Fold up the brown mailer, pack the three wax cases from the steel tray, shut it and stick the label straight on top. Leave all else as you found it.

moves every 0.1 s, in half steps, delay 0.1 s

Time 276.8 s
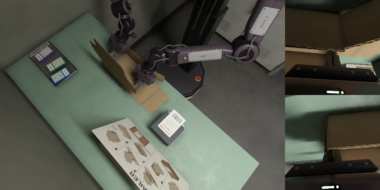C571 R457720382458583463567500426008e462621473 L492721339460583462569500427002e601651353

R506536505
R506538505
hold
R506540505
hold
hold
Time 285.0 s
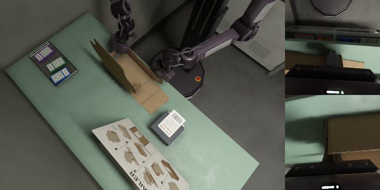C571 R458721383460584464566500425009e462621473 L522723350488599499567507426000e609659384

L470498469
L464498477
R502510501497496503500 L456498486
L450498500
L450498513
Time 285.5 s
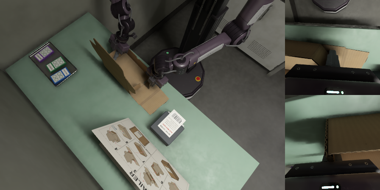C571 R458721383460584465566500425009e462621473 L513722344489599499567507426000e600658380

L454498522
L463498530
L472498538
L481500543
L492500542
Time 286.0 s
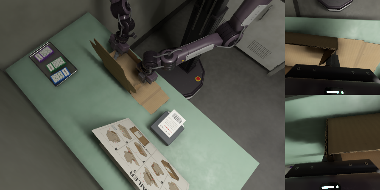C571 R458721383461584464567500426009e462621473 L500722352489599499567507426000e592657377

L501500539
L507500529
L508500521
L505498511
L502498499
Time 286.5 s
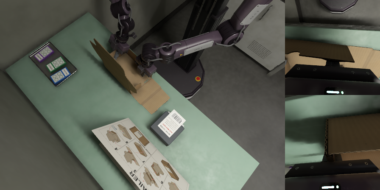C571 R458721383461585464567499426009e462621473 L501722360488599499567507426000e594657379

L498498480
L495498462
L504494449
L518492447
L529488456
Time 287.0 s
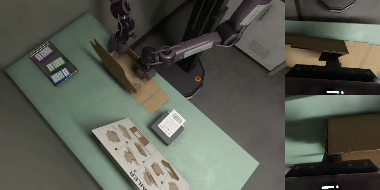C571 R458721383461585464567499426009e462621473 L500722353488599499567507426000e592657378

L535486469
L532490476
L527492473500500500540
L526490455496500501540
L526490434493498504540
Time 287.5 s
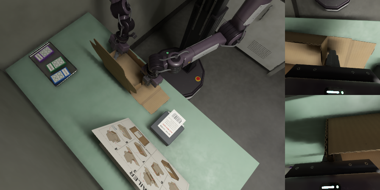C571 R458721383461585464567500426009e462621473 L508719343488599499567507426000e596658379

L523500422491498505540
L515508425491500505540
L510512441493500504540
L506512463497500503540e502494472
L503506482499500502540
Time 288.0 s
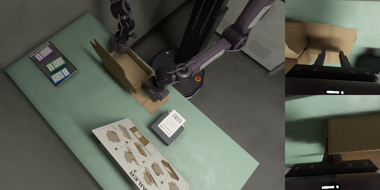C571 R458721383461585464567500426009e462621473 L513720323484598492567505426056e599657371

L503500495498500501540
L502500501500500500532
L501500502500500500500
hold
Le499498488
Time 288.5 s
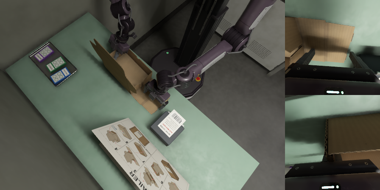C571 R458721383461585464567500426009e462621473 L513721322484598492567505426110e599657371

L501498502e501496477
Le502492466
Le501490462
Le501488460
L502504501e499490469
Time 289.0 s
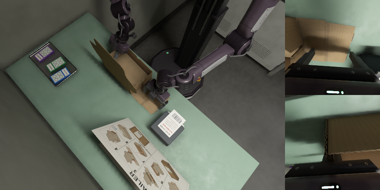C571 R458721383460584464567500426009e462621473 L513721322483598491567505426110e600655362

L502512501500498500500e499494482
L501516502502496499500e498496492
L499514502
L495508506
L491504513
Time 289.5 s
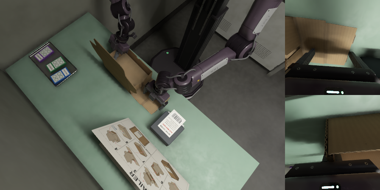C571 R458721383461585464567500426009e462621473 L513724322484598491569505428110e600654360

L488504516
L488504516501500502500
L489502514498502501500
L490498515495502497500
L491492513491500492500
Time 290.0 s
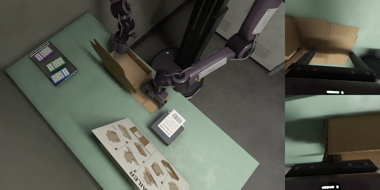C571 R458721383460585465567500426009e462621473 L512724323486598488569501428110e600653359

L491490513491500490500
L489480514497502497500
L488466516509502510500
L486456517521500521500
L486454517526500526500
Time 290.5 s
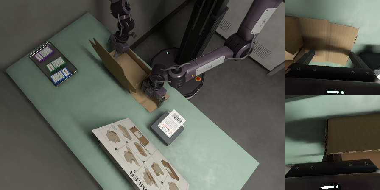C571 R458721384460585465567501425009e462621473 L511718324487598487569499427110e598655363

L486456517529502527500
L488458516529502527500
L488462516529500527500
L488466516528500525500
L487474519523500522500e447486510
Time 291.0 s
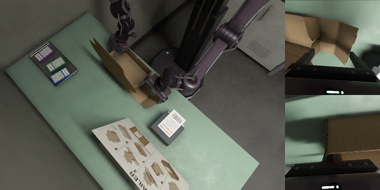C571 R458721384460585465567500425009e462621473 L508706327465593511565533431110e584655376

L485488521515500514500e477492499
L483498522506500505500e498500501
L477504528496500495500
L473508529488500489500
L473510529486500488500
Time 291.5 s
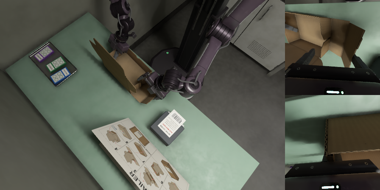C571 R458721383461585465567500426009e462621473 L503705333460590517563540434110e584655378

L482510522486500488500
L490508515488500489500
L499502504491500492500
L510496491492500494500
L521492479492500494500
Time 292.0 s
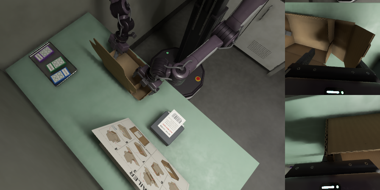C571 R458721383461585464567500426009e462621473 L500706337470595506567525430110e588656375

L529492471491500492500
L530490468492500494460
L527488473493500498460
L534490467493500498460
L546494453493500498500
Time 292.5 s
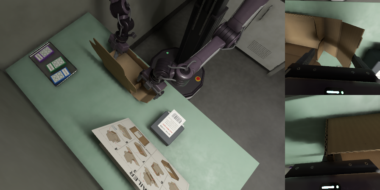C571 R458721383461585464568500426009e462621473 L507704329475597499567517428110e590656374

L556500442491498498500
L561506438489498499460
L558512441489500497460
L548518450491500498460
L532522466496500499460
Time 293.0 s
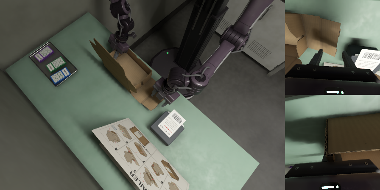C571 R458721383461585464568500426009e462621473 L521705314477597490568509427047e601656369

L516526483498500499460
L505522496
L502512501
hold
hold
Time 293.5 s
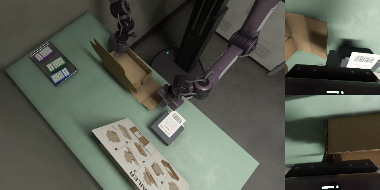C571 R458721383461585464568500426009e462621473 L524711310477597488568507427000e605656366

hold
L501514502
L499528504
L502534506
L497530509
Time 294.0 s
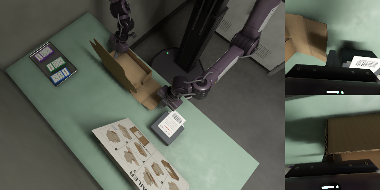C571 R458721383461585464568500426009e462621473 L524716311478597488568507427000e608655364

L472522533503500503500
L450510557506500507500
L440502566507500510500
L438504573508502512500
L451504567508504512500
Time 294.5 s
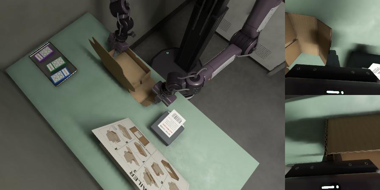C571 R458721384461585464568500426009e462621473 L513718324471596493567515428000e605656367

L477476521506498513500e497502511
L484462517512498519500
L482460522517498528500
L480464525520498532500
L478468525519498530540
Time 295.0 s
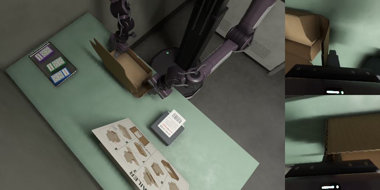C571 R458721383461585464568500427009e462621473 L507710330453588504564537432000e603658374

L488480514512498519540
L497492505504498507540
L502498499501500502540
L502500499500500500540
L502500499500500500540
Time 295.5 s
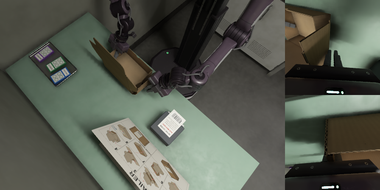C571 R458721383461585464568500427009e462621473 L505707332446584508561546435022e602658377

L501498502500500500530
hold
hold
hold
L499498502501500502500
L483492520504500507500
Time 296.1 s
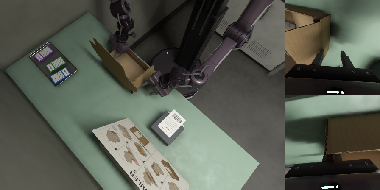C571 R458721383462585464568499427009e462621473 L505707332446584508561545435051e602658377

L465486537505500511500
L461486543503498510500
L464490542502498506500
L466494541502498506500
L472500533497498503500
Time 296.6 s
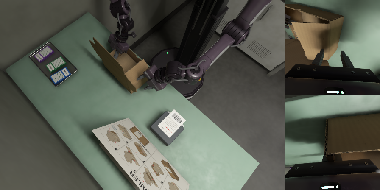C571 R458721383461585464567500426009e462621473 L497704341440579509559551437051e601658382

L482508522486498496500
L489514514478498490500
L494516508473496485500
L499516504470496482500
L499516504470498482500
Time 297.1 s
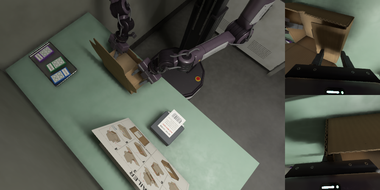C571 R458721383461585465567500426009e462621473 L492706345446584492564535432052e607658377

L501516504470498484495
L501518502473498485500
L504520501473500485489
L506522498478500490500
L504526499484500494492
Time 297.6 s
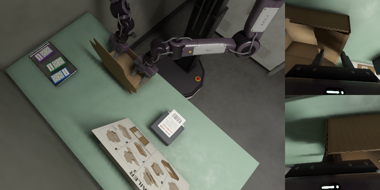C571 R458721384461585465567500426009e462621473 L493709345458585467568505427042e605654359

L504532499
L504536499500502500496
L504538501
L504536501499500498465
L507526496
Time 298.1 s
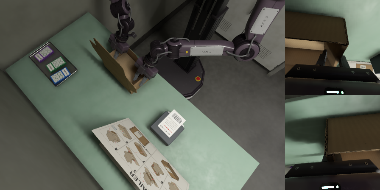C571 R458721384461585465567500426009e462621473 L494716344460583462569500427029e604653358

L508520498
L510518497
L510516497
L508514498
L504510501
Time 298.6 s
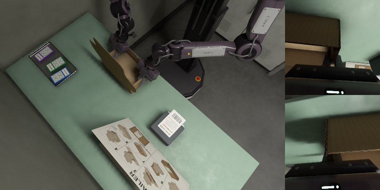C571 R458721384461585465567501426009e462621473 L495716342459583463568501427009e606653358

L504510501501500498500
hold
L504510501
hold
L504510501501498498507
L504512501
L504514501
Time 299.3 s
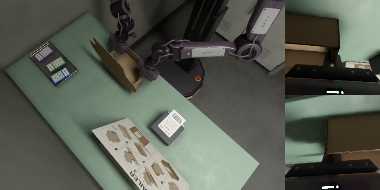C571 R458721384460585465567500426009e462621473 L495716342459583462568500427008e606653357

L504518501
L504524501
L504528501502500499507
L504532501
L504534501502498499507
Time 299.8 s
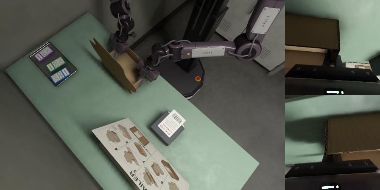C571 R458721384460585465567500426009e462621473 L495718342459583463568501427010e606653358

L504534501
L504532501
L504530501
L504528501499500498500
L504528501
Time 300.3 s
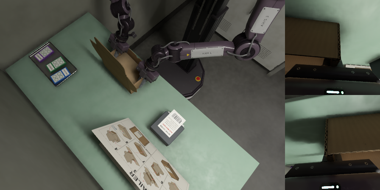C571 R458721384460585465567500426009e462621473 L495720342460584463568500427010e605653359

L504528501500500500500
hold
hold
R506510498 L502514499500500500516
R504512501495498504500 L502502501
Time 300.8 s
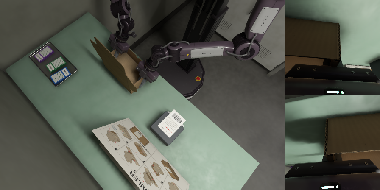C571 R458721384460585465567500426009e462621473 L495721342460584463568500427009e605654359

L501492502
L502482501e505494488
L510472505
L516460512
L527438521
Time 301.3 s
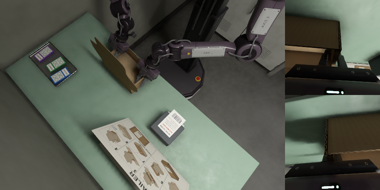C571 R458721384461585464568500426009e462621473 L497715344460584463568500427026e608653357

L534422523501500502474
L531430499510500505500
L522446468521502508500e546520564
L518464449526502511500e523526583
L515478439526502511500e488524581
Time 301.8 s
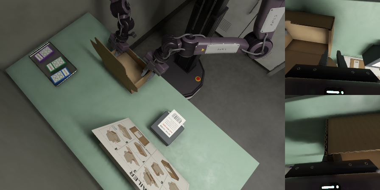C571 R458721384461585464568500426009e462621473 L504698341454585475567514427013e618655366

L513484438526502511500e453520568
L503482432529502512500e409514552
L490478426533504513500e370502518
L466476429536506514500e363482468
L443474435534506515500
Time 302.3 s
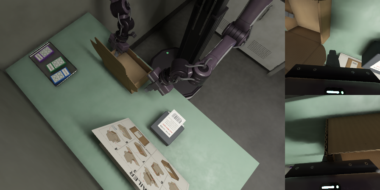C571 R458721384461585464568500426009e462621473 L501692322443582501561544434000e593656374

L431474450527506513500
L430482467520504511500
L445496489512502507500
L460508514
L498512536
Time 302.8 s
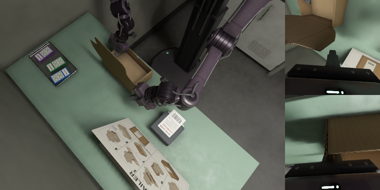C571 R458721384461585464568500426009e462620474 L484690315437575517555559441000e578648361

L546510549
L563510556
L550510556499498502500
L524508553497496503500
L503504553495494506500
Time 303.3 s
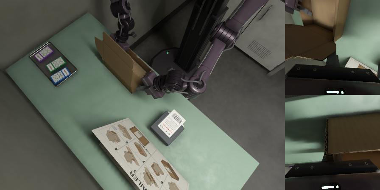C571 R458721383461584463568500427009e462620473 L495692329435575514555559441000e587656377

L486500552492492509500
L476498551486490510500
L467498545483486511500
L462502541479484513500
L457504531474484512500
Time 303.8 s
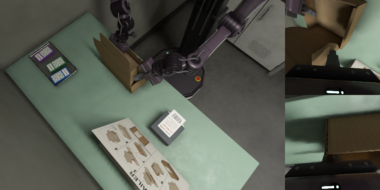C571 R458721384461585464567499426009e462621474 L489692341428569496557556440000e601658392

R504512501497498505500 L452506522472484512500
L454504507470484511500
L458504498469486507500
L464502492470488503500
L472500491473492500500
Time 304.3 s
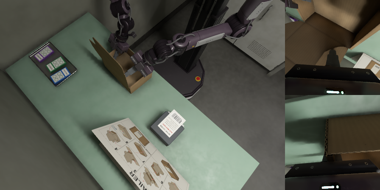C571 R458721384461585464567500426009e462621473 L477693343425559469561544434000e604658389

L483500492479494500500
L491500492485496500500
L494500493
hold
L501500496498500501500
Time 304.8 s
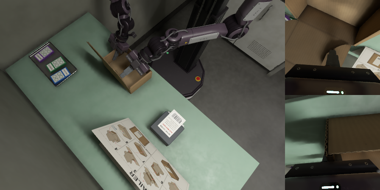C571 R458721384461585465567500426009e462621473 L474692342426555460563536432000e602658387

L501502498
hold
R502512501495498504517
L518500503503502495500
L545500512509506487500
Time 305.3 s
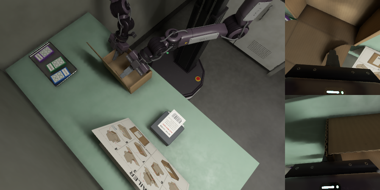C571 R458721384461585464567499426010e462621473 L476693342427556461564536431000e603658387

L564500510511508480500
R503512503497498505500 L569500500510508478500
L566496476509508474500
L562490448506506471500
L543490450502504479500
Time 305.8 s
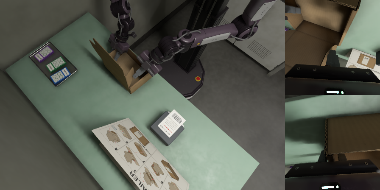C571 R458721383461584463567499426026e462621473 L493692338439574471566527430000e611658386

L520494477
L505498496
hold
hold
hold
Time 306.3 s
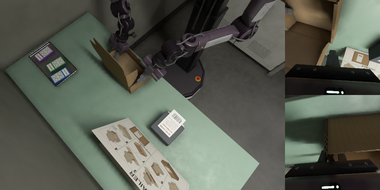C571 R458721383461584463567499426026e462621473 L495691335441576472566525429000e611658386

R502504506 L512506513500500500532
R504496507 L524514526
R511482509 L537520541
R517464516 L543524548499500498500
R523436520e490472530 L533522540496500493500
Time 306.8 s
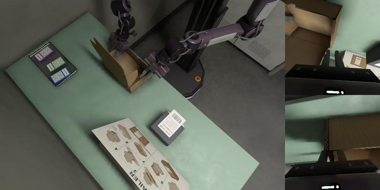C571 R460717385460584463568500426026e462619477 L502695343442577472566524429029e620657388

R524420526500500500474e490466536 L516518526492500486500
R509428522501500496500e492468538 L504520522489502478500
R484446515501498489500e493468533 L501524525488502472500
R447468512500498479500e494466529 L504520520489500476500
R417482508499498469500e494466521 L506512513492500486500
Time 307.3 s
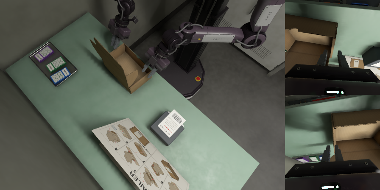C571 R457701391468587462568493427000e460609487 L504701350457583464568504427032e616657373

R406484505500496465500 L505506509496500493500
R410478500499496463500
R430474488490498465500
R444470473479498471500
R453466460469500474500
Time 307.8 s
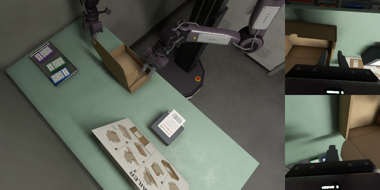C571 R434695388498589454564466431000e458605486 L504702351460584463568500427032e614656370

R459460454465502473500
R470466461473500479500
R481476472481500487500
R494486485489502493500
R501496496
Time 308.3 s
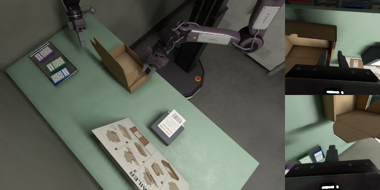C571 R426688379512576436555441441000e458607483 L504702351460584463568500427032e614656370

hold
hold
hold
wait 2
L504498499
hold
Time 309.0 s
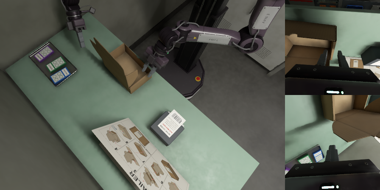C571 R426688379512576436555441441000e458607483 L504702351460584463568500427032e614656370

hold
hold
L492520486500504500500
R504500501500502500500 L479542473500508500500
R505500503500504500500 L472558469500506500500
R505502503500506500500 L471566471500504500474
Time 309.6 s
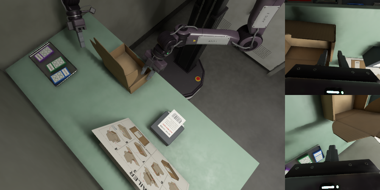C571 R426688379511576436554441440000e458607483 L501708347459584464566500425032e611657375

R508502500 L477558480501502502500
R511502495 L486544489
R516502489 L497530497
R520506484 L504520499
R520506484 L506514500
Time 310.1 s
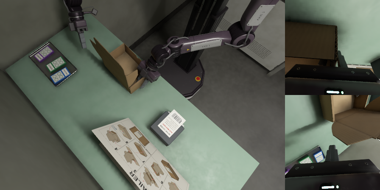C571 R428689378510576435553441439000e458608483 L496720343458584465565501424012e606658378

R516506485
R511504488
R514502498e498496501
R535502527 L506514500500500500504
R557504552502500501500
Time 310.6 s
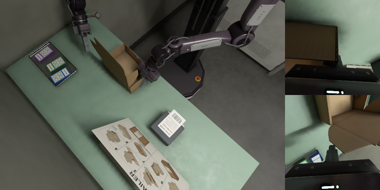C571 R433691376510576435553441439000e459608485 L496720343458584465566501424009e606658378

R563508552513496500500
R562508532521492500500
R556504504514496504500
R555502488500502508500 L506514498498500499500
R554498478493508511500
